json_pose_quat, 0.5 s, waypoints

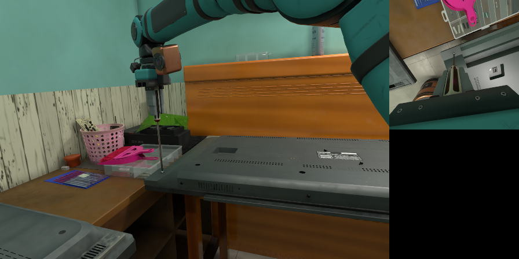R 949 102 231, 0 -1 -100, 63 -78 1, 25. Camera 216 289 320, 90 -38 -20, -40 -92 -5
{"arm": {"position": [0.949, 0.102, 0.231], "rotation": [0.006, 0.943, 0.331, -0.003], "gripper": 0.025}}

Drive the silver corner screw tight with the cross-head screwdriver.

{"arm": {"position": [0.949, 0.102, 0.228], "rotation": [0.001, 0.986, 0.166, -0.002], "gripper": 0.000}}
